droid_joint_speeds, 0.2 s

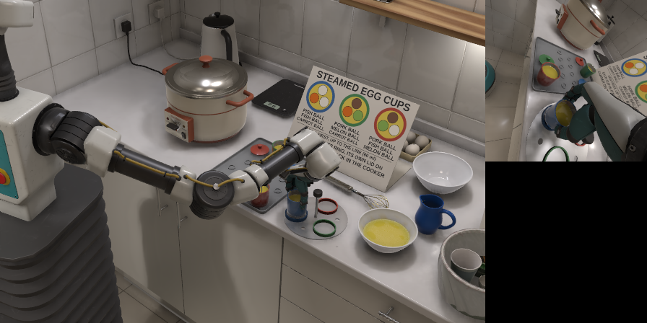R joints 21 64 64 92 -84 -67, 405 -593 71, -1 0 -100, 71 70 0, 52, tips 15 13 124, 24 79 126, 6 80 125, -10 43 56, -22 42 51. Torso joints 407. Base. Camera -952 -1046 1236, 73 34 -59, 42 -91 0

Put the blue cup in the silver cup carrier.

[0.02, -0.03, -0.03, -0.04, -0.01, -0.02, 0.62, 0.007, 0.004, 0.000, 0.000, 0.000, 0.000, 0.000, 0.000, 0.000, 0.000, 0.000, 0.000, 0.000, 0.000, 0.000, 0.000, 0.000, 0.000, 0.00]
